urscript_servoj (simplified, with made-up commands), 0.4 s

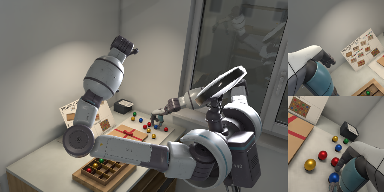R joints 124 72 -123 109 -135 43 -113, 711 -430 902, 5 0 -100, 99 -10 5, 19, tips 21 31 153, 23 86 155, 8 54 92. L joints 122 45 -49 111 78 -115 56, 620 192 1435, 0 0 -100, -100 0 0, 119, tips 21 14 152, 30 -130 154, 6 -130 154. Torso joints 477. Base. Camera -295 1077 1971, 55 -72 -42, -77 -63 7
right: servoj([2.1594, 1.2527, -2.1526, 1.9037, -2.3485, 0.7438, -1.9725])
right: rq_move(214)
right: set_thumb([0.021, 0.031, 0.153])
right: set_index([0.023, 0.086, 0.155])
right: set_middle([0.008, 0.054, 0.092])
left: servoj([2.1363, 0.7818, -0.8613, 1.9373, 1.3561, -2.0090, 0.9838])
left: rq_move(0)
left: set_thumb([0.021, 0.014, 0.152])
left: set_index([0.030, -0.130, 0.154])
left: set_middle([0.006, -0.130, 0.154])
set_torso([0.477])
set_base([0.000, 0.000, 0.0000])

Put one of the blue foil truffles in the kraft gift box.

right: rq_move(232)
right: set_thumb([0.021, 0.035, 0.153])
right: set_index([0.023, 0.080, 0.155])
set_base([0.000, 0.000, 0.0002])
